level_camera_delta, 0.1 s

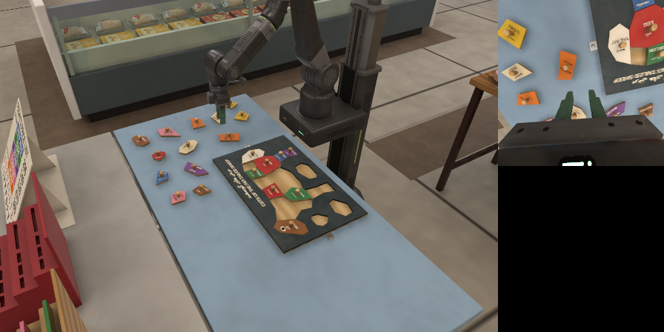R -114 812 1264, 0 100 0, 34 0 -94, 28. Base. Camera 945, -1 64 77, 100 1 0

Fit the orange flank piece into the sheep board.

R508506517500470500500 B500500500
